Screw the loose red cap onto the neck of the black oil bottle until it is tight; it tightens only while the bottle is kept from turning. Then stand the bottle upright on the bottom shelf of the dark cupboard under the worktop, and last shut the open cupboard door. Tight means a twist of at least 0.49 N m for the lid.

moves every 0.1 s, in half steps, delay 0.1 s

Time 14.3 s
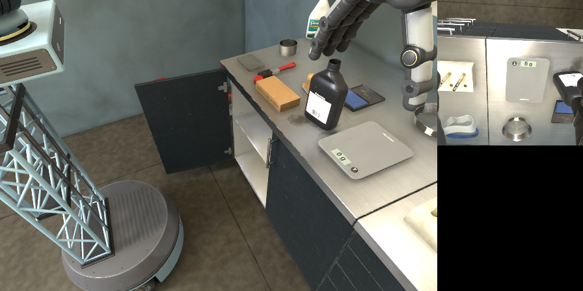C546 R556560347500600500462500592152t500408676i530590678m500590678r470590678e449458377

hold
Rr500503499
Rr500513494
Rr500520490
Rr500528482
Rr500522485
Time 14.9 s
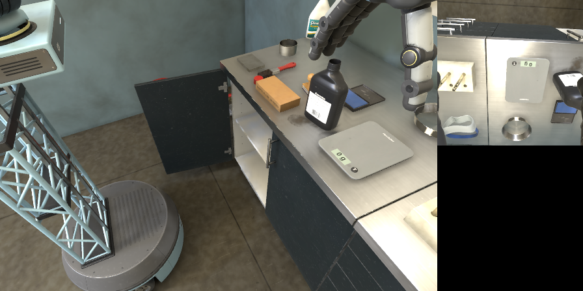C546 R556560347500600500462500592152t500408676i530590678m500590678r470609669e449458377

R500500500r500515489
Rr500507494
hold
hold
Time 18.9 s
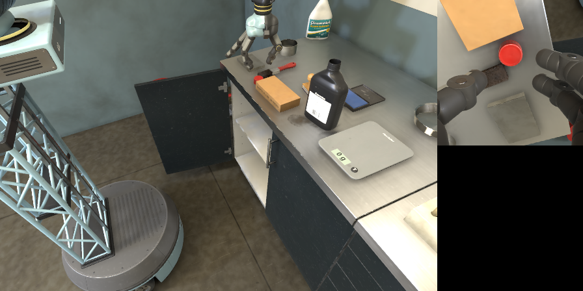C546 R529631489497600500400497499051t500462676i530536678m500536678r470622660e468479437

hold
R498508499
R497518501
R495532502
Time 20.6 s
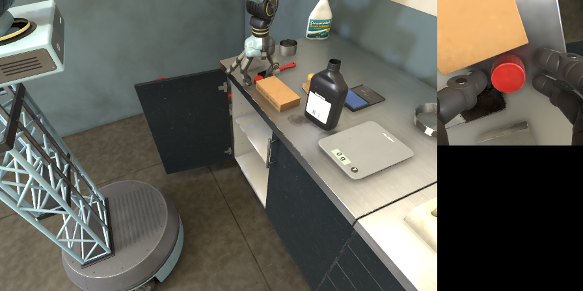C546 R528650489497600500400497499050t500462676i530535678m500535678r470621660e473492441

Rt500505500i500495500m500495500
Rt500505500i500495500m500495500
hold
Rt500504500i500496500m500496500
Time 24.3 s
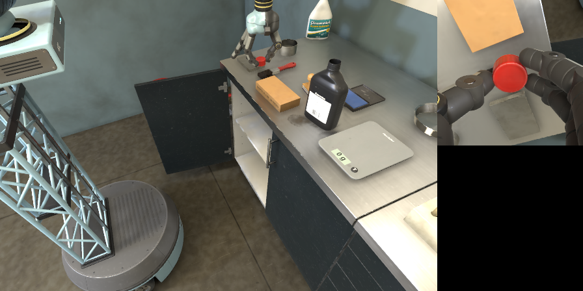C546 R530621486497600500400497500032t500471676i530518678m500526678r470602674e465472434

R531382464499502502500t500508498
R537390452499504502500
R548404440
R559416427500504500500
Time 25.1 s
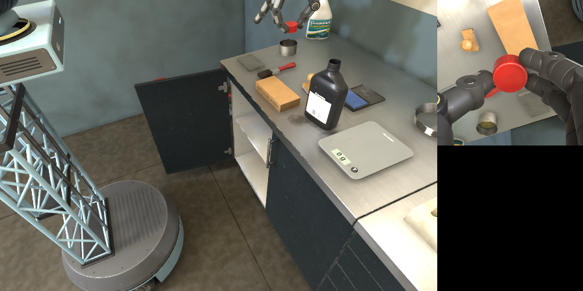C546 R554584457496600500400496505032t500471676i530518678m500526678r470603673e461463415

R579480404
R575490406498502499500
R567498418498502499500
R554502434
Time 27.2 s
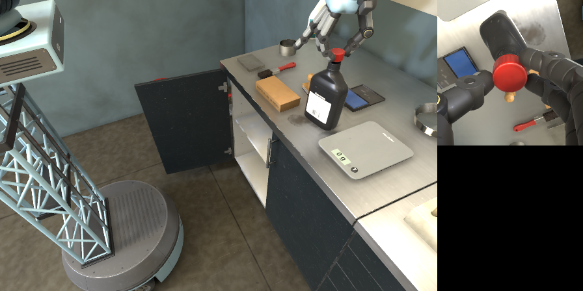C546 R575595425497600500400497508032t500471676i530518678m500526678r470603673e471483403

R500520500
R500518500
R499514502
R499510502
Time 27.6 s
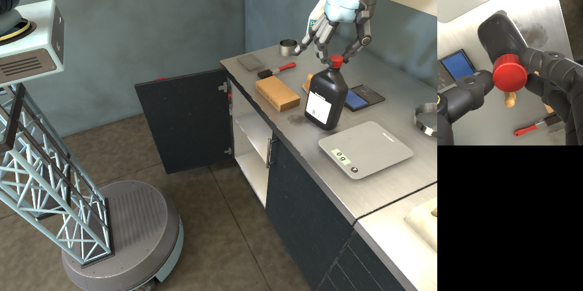C546 R575598425497600500400497508032t500471676i530518678m500526678r470603673e472485403

hold
hold
Rt500506498
Rt500505499i500498500m500496499
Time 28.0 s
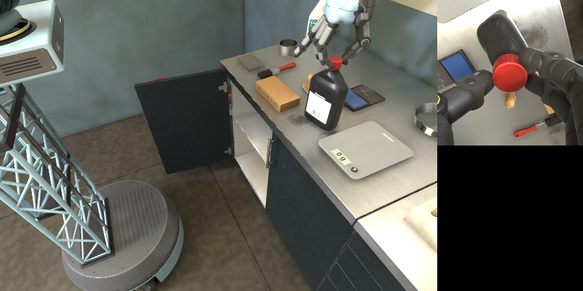C546 R575598425497600500400497508032t500471676i530518678m500526678r470603673e472485403

Rt500490503i500511503m500510502r500508495
Rt500461504i500545505m500542503r500510493
Rt500433494i500571497m500569495r500516488
Rt500421479i500581483m500572485r500510492
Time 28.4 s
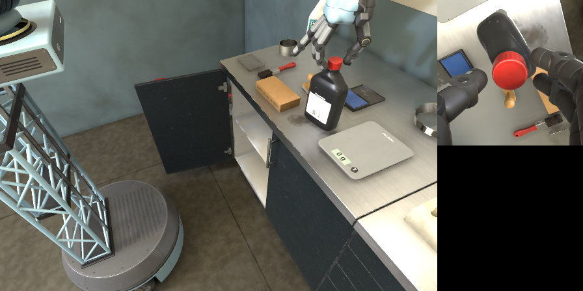C546 R575598426497600500400497508123t500429679i530569682m500575680r470611668e472485403

Rt500444479m500548483r500509491
Rt500466481m500524488
Rt500485490i500517490m500517490r500505494
Rt500492495
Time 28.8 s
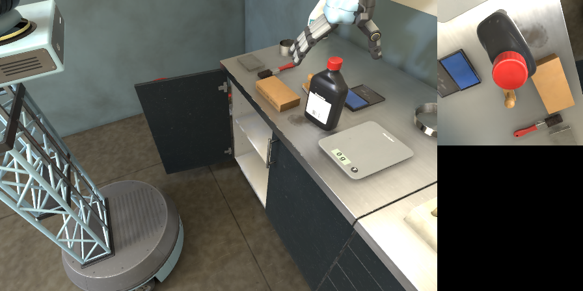C546 R575598426497600500400497508152t500385660i530614663m500614663r470618661e472485403

Ri500507495
R499506497t500497497
R500520491501500498500i500501499
R502544488500500496500
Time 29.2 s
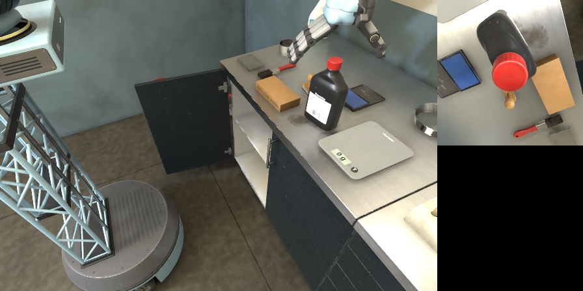C546 R575601424498600500400498508152t500381657i530619660m500618661r470619660e472486403

R501572489500500496500t500499499
R499588493500500496500
R500590496
R501574498
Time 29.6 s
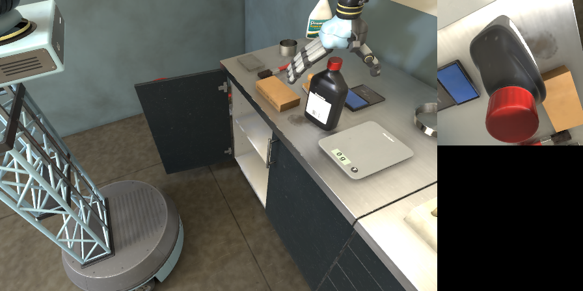C546 R575620423500600500400500508152t500381656i530619660m500618661r470619660e475493402

R500552500
R500532500500504500500
R497520501500510500500
R499514502500528500500
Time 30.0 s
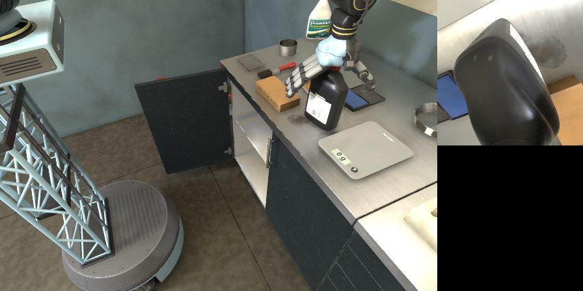C546 R575625423500600500401500514152t500381656i530619660m500618661r470619660e477498402

R499516502500552500500
R497514501500572500500
R497514501499584502500
R497514501499590502500
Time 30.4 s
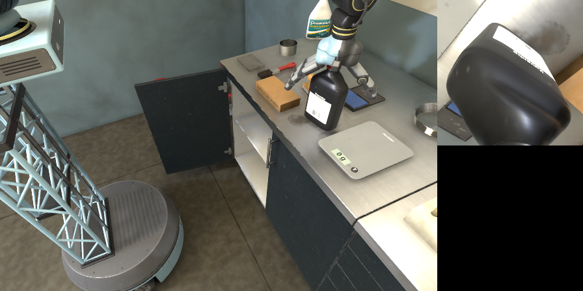C546 R575625423500600500423500564152t500381656i530619660m500618660r470619660e477497406

R498514504500590500500
R498514504498590499500
R498514504497592501500
R495514504499594502500
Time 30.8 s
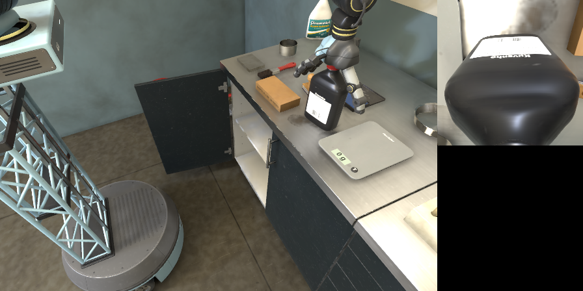C546 R576626422500600501473500596152t500381656i530619660m500618660r470619660e477496412

R497514505499596502500
R496514503497596501500
R497514505497594501500e500504547
R498514504497594501500
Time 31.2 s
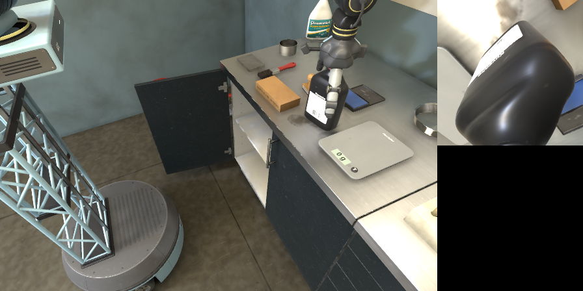C546 R575626423500600501550499586152t500381656i530619660m500618660r470619660e477496419

R498514504497596501500
R498514504497596501500
R496514503497594501500
R497514505499592502500
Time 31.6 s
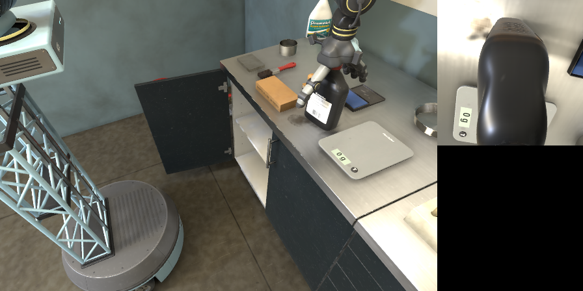C546 R575626423500600501592499540152t500381656i530619660m500618660r470619660e477496426

R498516504499590502500
R498520504499590502500
R496524503499590502500
R496532503499590502500
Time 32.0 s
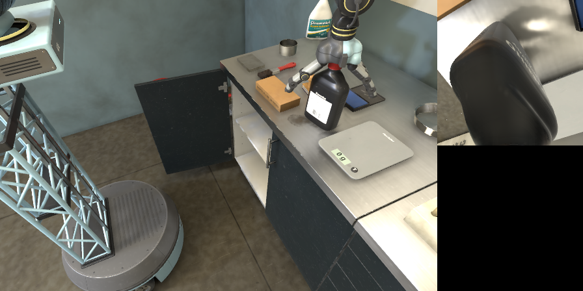C546 R575626423501600500594499466152t500381656i530619660m500618660r470619660e476497432

R498540504499590502500
R498546504501584503500
R498550504500574504500
R498554504500564504500e507544524
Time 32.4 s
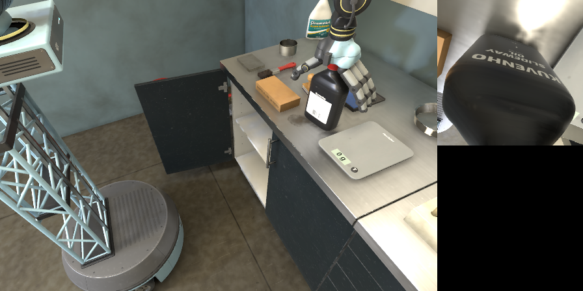C546 R575626423502600500558498419152t500381656i530619660m500618660r470619660e476499438

R499554502502558505500e505542521
R498554504502556505500
R499554502500556504500
R499554502502554505500
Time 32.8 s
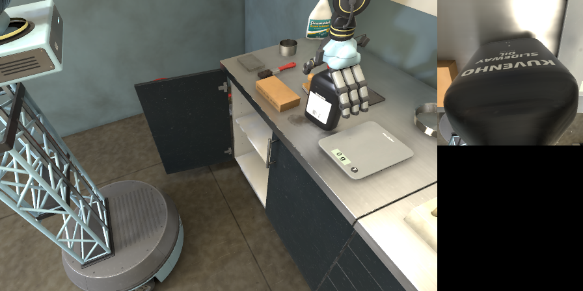C546 R575626423502600499520499402152t500381656i530619660m500618660r470619660e476502443

R499554502502554505500
R499554502500556504500
R496554500502556505500
R496552500503558504500
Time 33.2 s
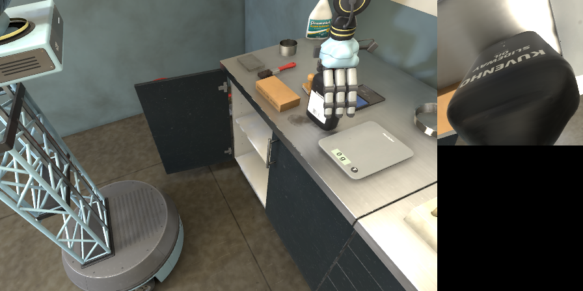C546 R576626423501600500486500401152t500381656i530619660m500618660r470619660e476504445

R496552498501558503500
R496552500501558503500
R495552502501556503500
R495552502501548503500
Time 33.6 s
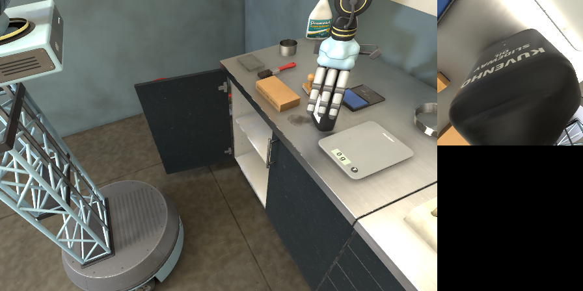C546 R576626423501600500449501414152t500381656i530619660m500618660r470619660e476506447

R495552502499536502500
R496552500499522502500
hold
hold
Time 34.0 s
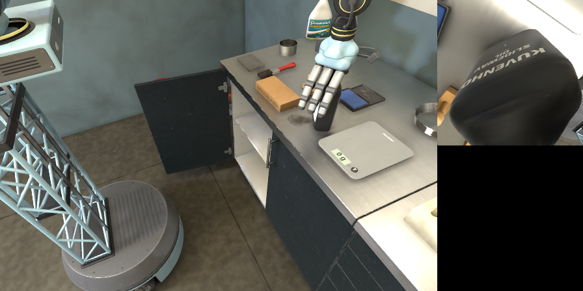C546 R576626423501600500437501423152t500381656i530619660m500618660r470619660e475506448

R495540502
R496526500
R499502502
R502478501499498502500e496492507
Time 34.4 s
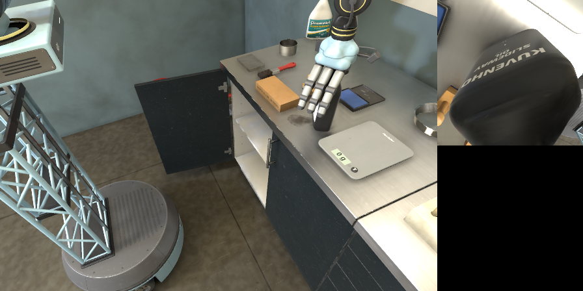C546 R576626423501600500436500423152t500381656i530619660m500618660r470619660e475505449

R502460501497478496500
R499450502494458490500t500501501i500498501m500498501r500498501
R495462502489450478500t500505505i500494504m500494503r500494503
R495480502486454467500t500508507i500490505m500491505r500490505
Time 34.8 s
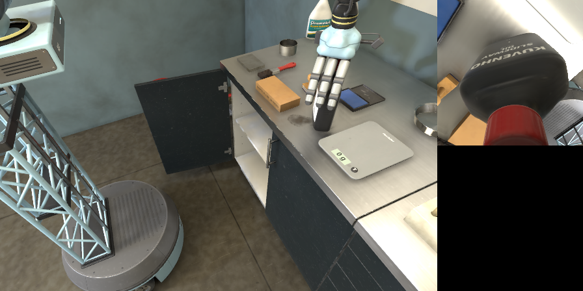C546 R576617423509600497458501409152t500382657i530617661m500616662r470616662e471494452

R491492504486466463500t500511509i500488507m500489507r500489507e458426536
R490498501489478462500t500512510i500489508m500489508r500489508e464438524
R488504501488484464500t500512509i500490508m500490508r500489509e472442501
R489508499489492469500t500512508i500489508m500489507r500488508
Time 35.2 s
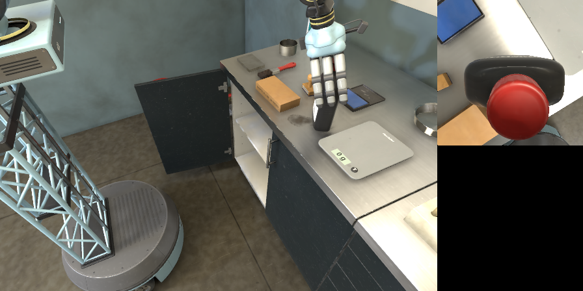C546 R575617423539592492479500402152t500395669i530603671m500603671r470602672e463480456

R488508501493498476500t500512507i500488507m500489507r500488507
R490510501496500478500t500512506i500488506m500488506r500488505
R490512501496500478500t500510505i500488504m500488504r500488504
R490512497495500479500t500508503i500489502m500488502r500490502
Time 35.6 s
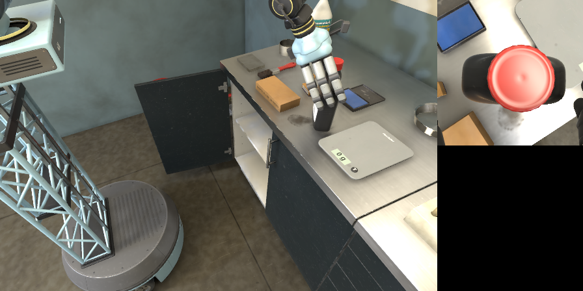C546 R573618423553584489480500402152t500406675i530590677m500590678r470589678e463472445

R491512500495500479500i500494500m500494500e513484400
R495514502495500475500t500505500i500495500m500496500r500496500e516500402
R496516503496500470500t500504500i500497500m500497500r500497500e519514422
R496518503495500468500t500504500e520526454
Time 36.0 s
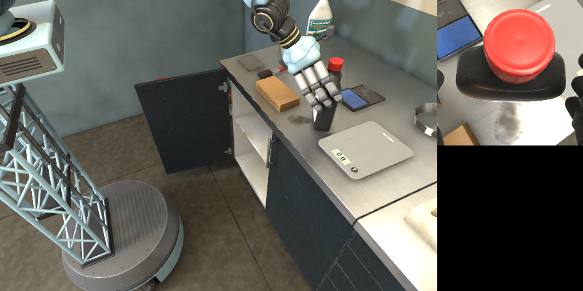C546 R572621423567573485480499402146t500413676i530582678m500582678r470582679e466471428

R499522502494500465500t500504500e525542488
R504532500493500458500t500501500i500499500e531568530
R507538499492500455500t500503501i500497500m500498500r500498500e534588559
R506532501493498462500t500501500i500499500m500500499r500500499e529582552
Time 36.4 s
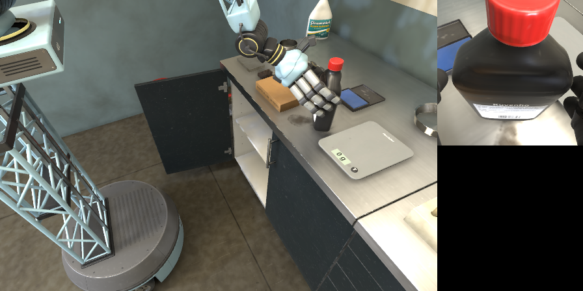C546 R573627424586547482480500402140t500416677i530579678m500579678r470579679e471484432

R505520498494500474500t500503500i500499500m500499500r500499500
R503510495t500501499i500502500m500501500r500501500
R501506498500500496500t500500499m500501500r500501500
hold
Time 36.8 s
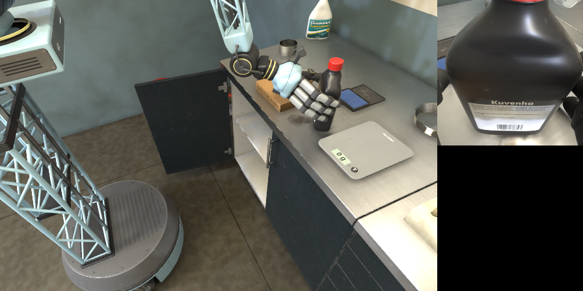C546 R574629423590539482480500402139t500418676i530581678m500580678r470580678e474492435

hold
Rt500502500i500498500m500498500r500499500
Rt500505500i500495500m500495500r500496500
Rt500505500m500495500
Ri500495500m500495500r500496500
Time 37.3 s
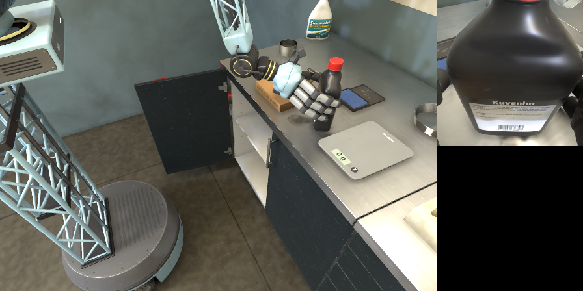C546 R574629423590539482480500402127t500423676i530574678m500573678r470575678e474492435

Rt500502500i500496500m500495500r500496500
Rt500502500i500496500m500495500r500496500
Rt500502500i500495500m500495500r500496500
Rt500503500i500495500m500495500r500496500
Rt500503500i500495500m500499500r500496500
Rt500504500i500495500r500496500
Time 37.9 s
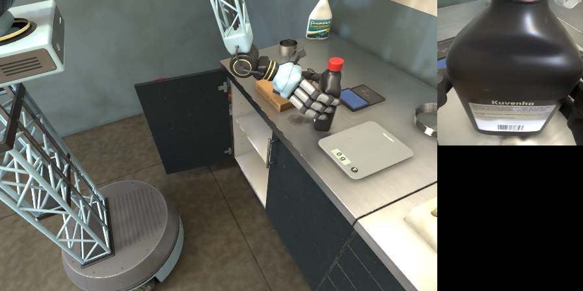C546 R574629423590539482480500402120t500426676i530569678m500570678r470570678e474492435

R499500502t500504500i500499500r500496500
Rt500504500r500495500
Rt500503500i500501500r500501500
Rt500503500
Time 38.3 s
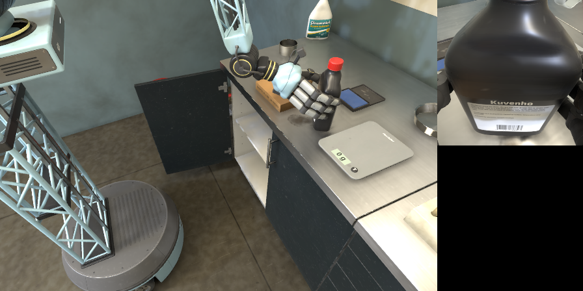C546 R574629423590539482480500402117t500430676i530569678m500570678r470569678e474492435

Rt500503500
Rt500503500
Rt500503500
hold
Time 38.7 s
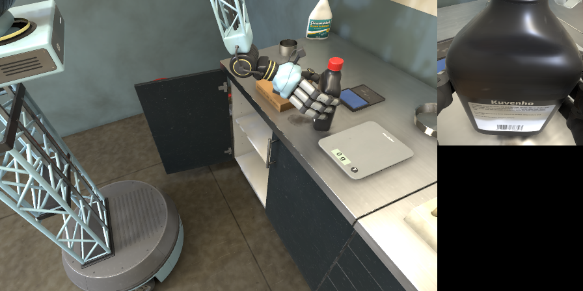C546 R574629423590539482480500402115t500432676i530569678m500570678r470570678e474492435

Rt500503501i500496501m500496501r500497501
Rt500513501i500491501m500491501r500492501
Rt500522500i500486501m500486501r500487501
Rt500524500m500486501r500487501
Ri500487501m500486501
Ri500486501m500486501r500487501
Rt500523499
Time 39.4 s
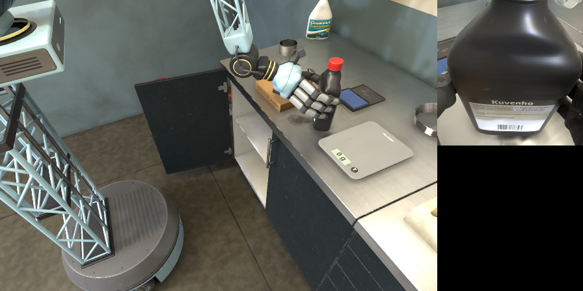C546 R574629423590539482480500402108t500436677i530566678m500567678r470567679e474492435

hold
hold
R500488500
R500474500
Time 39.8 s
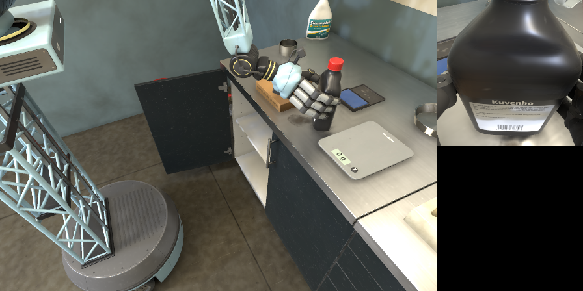C546 R574628423590540482480500402108t500436676i530566678m500567678r470567679e474491435

R499446502
R491424504498498499500
R463420519498492499500
R433436532500484500500
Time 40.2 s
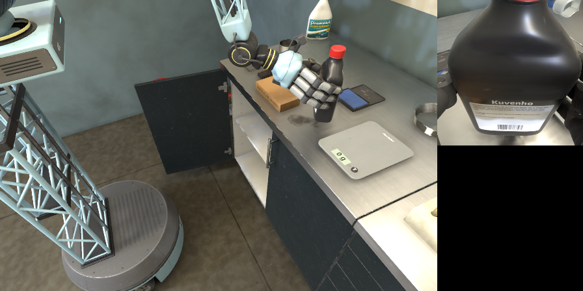C546 R569614426591539485484500401108t500436676i530566678m500567678r470567679e469479434

R407466546500478500500
R395490552500474500500e482474504
R390504557500472500500
R389504558500472500500
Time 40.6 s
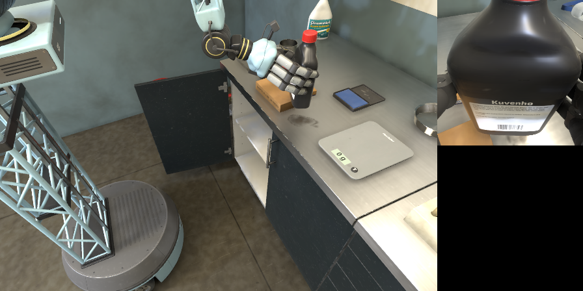C546 R546612438592540503503500400108t500436677i530566678m500567678r470567679e464471435

R387504558501472498500
R387506558501472498500
R388506556500472500500
R388504556500472500500e500510521
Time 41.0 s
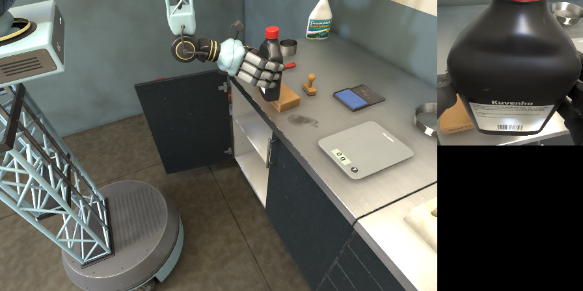C546 R525613449590539519521500402108t500436677i530566678m500567678r470567679e463470436

R390504557500472500500e502516526
R395506557500472500500e505520525
R408506548502476501500e506522519
R424504536502480501500e505522516
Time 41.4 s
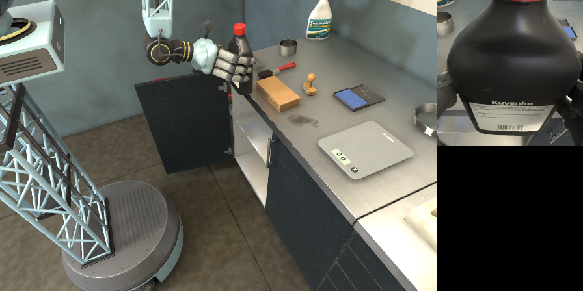C546 R503615461585540536539500408108t500436677i530566678m500567678r470567679e464473442

R448500524501486498500
R469500515501490498500
R487500507
R495498502
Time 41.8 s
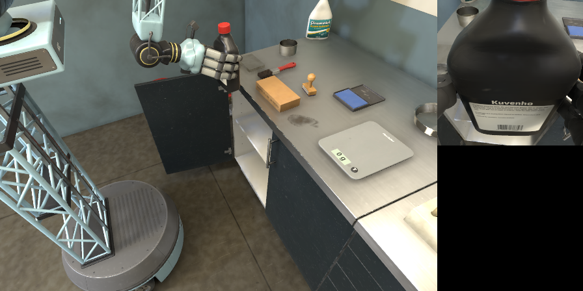C546 R495615466582539542546500411108t500436677i530566678m500567678r470567679e465475444

hold
hold
hold
R499500497
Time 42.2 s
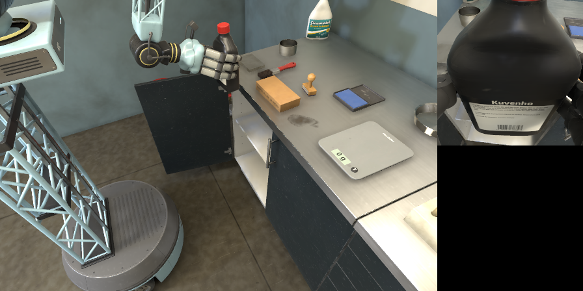C546 R495615466582539542546500411108t500436677i530566678m500567678r470567679e465476444

R498508499e497506501
R498514499e496514500
R498520499e496520500
R498526499e498526499
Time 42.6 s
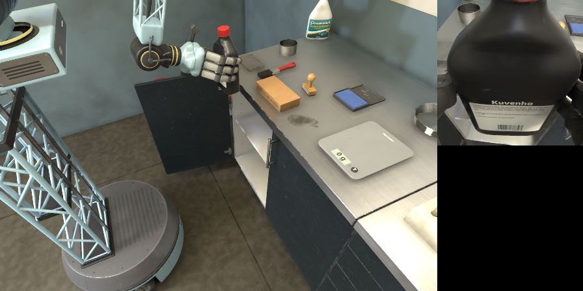C546 R495619466582539542546500411108t500436677i530566678m500567678r470567679e465479444

R498534499e500534500
R500540500e500540500
R500546500e502546501
R498552499e504552500
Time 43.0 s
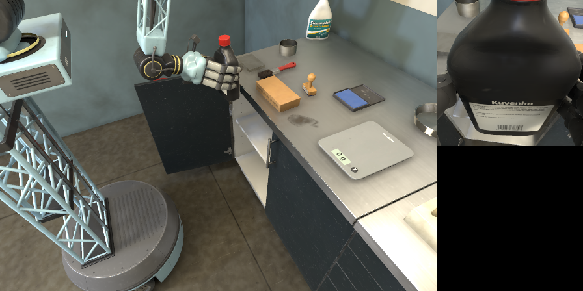C546 R495630466582539542546500411108t500436677i530566678m500567678r470567679e465489444

R498550499e504550500
R498542499e500542500
R498540499e497540501
R498540499e497538501
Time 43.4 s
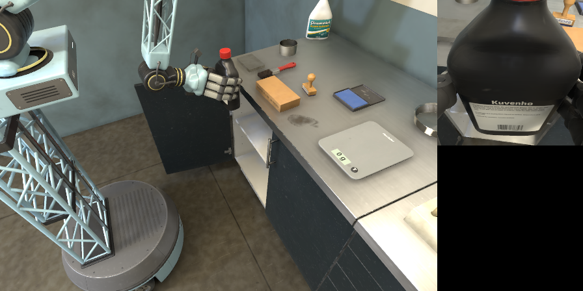C546 R495640466582539542546500411108t500436677i530566678m500567678r470567679e466500444

R500540500e498538499
R498540499e498538499
R498540499e498540499
R498542499e498540499
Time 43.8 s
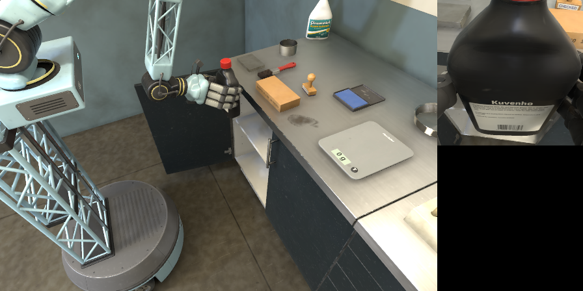C546 R495650466582539542546500411108t500436677i530566678m500567678r470567679e466510444

R498542499e498540499
R498542499e498542499
R498542499e500542500
R500540500e497538501
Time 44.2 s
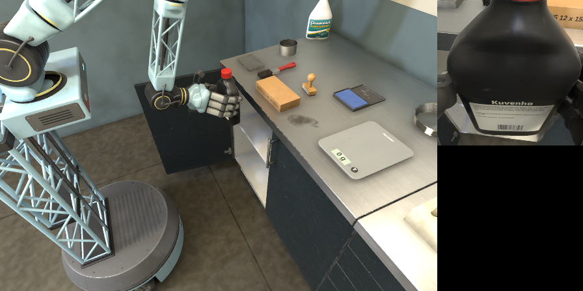C546 R495660466582539542546500411108t500436677i530566678m500567678r470567679e466520444

R500540500e497538501
R498542499e498540499
R498542499e498542499
R498542499e498542499
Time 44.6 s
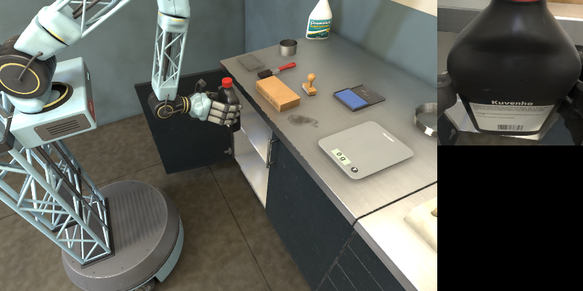C546 R495670466582539542546500411108t500436677i530566678m500567678r470567679e466529444

R498542499e498540499
R498542499e498540499
R498540499e497538501
R498542499e497540501
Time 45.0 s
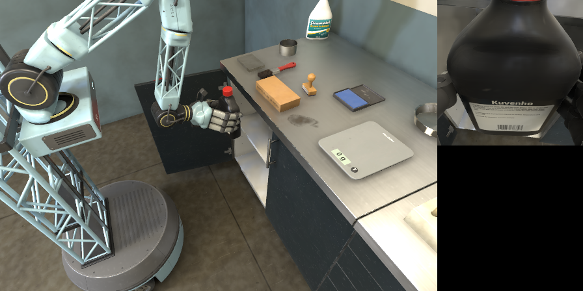C546 R495679466582539542546500411108t500436677i530566678m500567678r470567679e466539444

R498544499e500542500
R500542500e500542500
R500538500e498536499
R498538499e498538499
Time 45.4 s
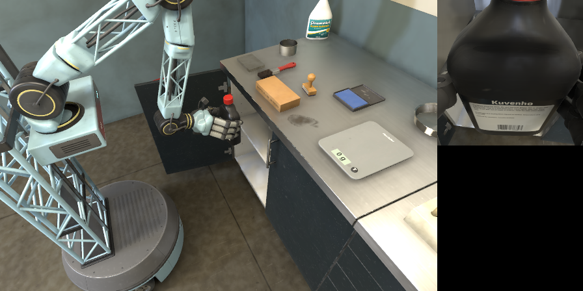C546 R495688466582539542546500411108t500436677i530566678m500567678r470567679e466549444

R498540499e498540499
R498542499e498540499
R498540499e497540501
R498538499e496536500
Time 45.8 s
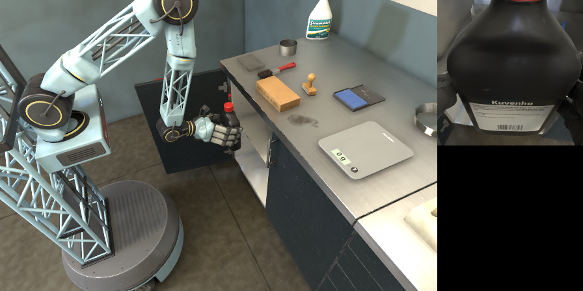C546 R495699465582539542546500411108t500436677i530566678m500567678r470567679e466559444

R500532500e492530498
R500524500e492522498
R498516499e496518498
R498512499e500514500
